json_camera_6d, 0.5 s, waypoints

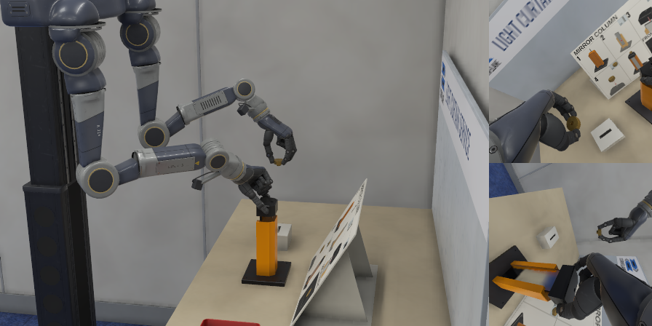R 62 114 1928, 63 77 10, 19 -28 94, 43, tips 15 7 125, 16 87 126, 6 45 63, -10 43 56, -22 42 51. L 105 -10 2125, 2 96 29, -96 -7 28, 21, tips 15 -27 124, 24 -63 125, 6 -64 125, -10 -43 56, -22 -42 51. Base. Camera 871, -1 -96 -29
{"right": {"position": [0.062, 0.114, 1.928], "rotation": [-0.751, 0.575, 0.325, 0.191, -0.282, 0.940], "gripper": 0.043, "thumb": [0.015, 0.007, 0.125], "index": [0.016, 0.087, 0.126], "middle": [0.006, 0.045, 0.063], "ring": [-0.010, 0.043, 0.056], "little": [-0.022, 0.042, 0.051]}, "left": {"position": [0.105, -0.010, 2.125], "rotation": [-0.284, 0.280, -0.917, -0.959, -0.066, 0.277], "gripper": 0.021, "thumb": [0.015, -0.027, 0.124], "index": [0.024, -0.063, 0.125], "middle": [0.006, -0.064, 0.125], "ring": [-0.010, -0.043, 0.056], "little": [-0.022, -0.042, 0.051]}, "base": [0.000, 0.000, 0.000]}

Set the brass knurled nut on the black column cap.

{"right": {"position": [0.062, 0.130, 1.932], "rotation": [-0.750, 0.576, 0.324, 0.191, -0.281, 0.941], "gripper": 0.028, "thumb": [0.016, 0.029, 0.123], "index": [0.016, 0.065, 0.124], "middle": [0.006, 0.045, 0.063], "ring": [-0.010, 0.042, 0.056], "little": [-0.021, 0.041, 0.052]}, "left": {"position": [0.105, -0.011, 2.125], "rotation": [-0.284, 0.279, -0.917, -0.959, -0.066, 0.277], "gripper": 0.006, "thumb": [0.016, -0.048, 0.118], "index": [0.022, -0.053, 0.121], "middle": [0.007, -0.054, 0.121], "ring": [-0.010, -0.042, 0.056], "little": [-0.021, -0.041, 0.051]}, "base": [0.000, 0.000, 0.000]}
